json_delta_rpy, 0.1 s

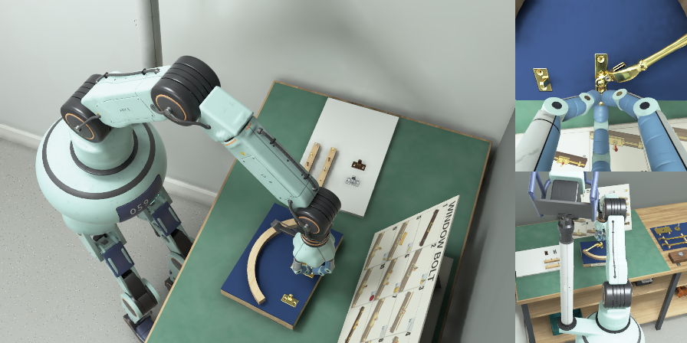R 539 118 68, 0 0 -100, 26 97 0, 2, tips 0 -9 147, 8 5 146, -8 4 146. Base. Camera 983 -470 1550, -40 39 -83, 72 70 -2

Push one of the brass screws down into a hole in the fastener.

{"arm": {"position": {"x": 0.0, "y": -0.3, "z": -1.1}, "grip": 0.00}}
